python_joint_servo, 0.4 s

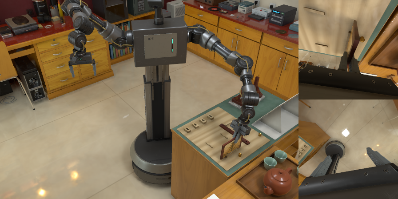R joints -15 138 18 107 -71 42 128, 421 -472 543, 0 0 -100, 0 -100 0, 110. L joints 71 40 -96 55 -53 12 45, 629 383 111, 17 -30 -94, 88 48 0, 8. Torso joints 850. Base. Camera 1785 -225 1332, -80 7 -59, 11 99 -3
right.servo_j([-0.254, 2.402, 0.311, 1.864, -1.234, 0.739, 2.241])
right.gripper.move(0.110)
left.servo_j([1.244, 0.701, -1.670, 0.958, -0.924, 0.218, 0.792])
left.gripper.move(0.008)
torso.move(0.850)
base.move(0.000, 0.000, 0.000)

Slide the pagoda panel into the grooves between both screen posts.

right.servo_j([-0.250, 2.401, 0.312, 1.869, -1.234, 0.738, 2.244])
left.servo_j([1.302, 0.843, -1.632, 1.195, -0.993, 0.155, 0.866])
left.gripper.move(0.000)
